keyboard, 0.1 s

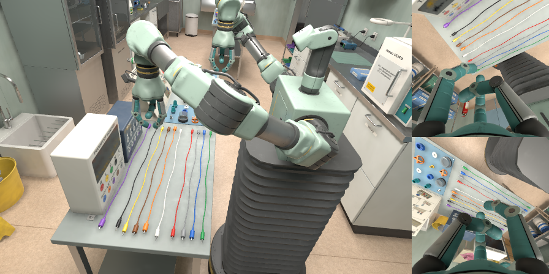R 87 356 995, 0 100 0, -6 0 -100, 24, tips 0 28 103, 14 8 147, -14 8 147. L -135 409 637, 0 100 0, 6 0 100, 24, tips 0 -29 103, 14 -8 147, -14 -8 147. Base. Camera 1614, 4 58 81, 100 -7 0

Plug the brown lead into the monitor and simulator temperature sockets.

R> f9 x1 L> f10 x1
